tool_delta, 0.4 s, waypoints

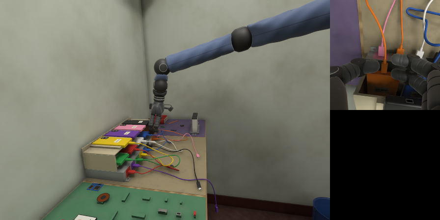R -73 332 909, -17 98 10, -20 7 -98, 20, tips 0 -22 159, 15 20 160, -15 22 160. Base. Camera 1200, -1 23 97, 100 5 0

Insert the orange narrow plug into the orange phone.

R505498506494502493501t500499500i500501500m500498501 B500500500
